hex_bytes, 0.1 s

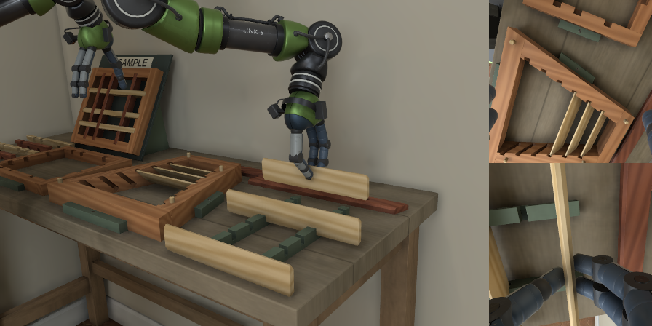R 116 262 880, 12 99 4, 64 -10 76, 3, tips 0 -11 145, 12 9 147, -12 9 147. L -339 109 1122, 0 100 0, 43 0 90, 126, tips 0 75 145, 12 -74 147, -12 -74 147. Base. Camera 356, -1 27 96, 100 5 0

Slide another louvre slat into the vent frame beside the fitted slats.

8F87897CC7917FE808FFF800800800800800800800800800800800800800800800000800800800800800800800800800800800800
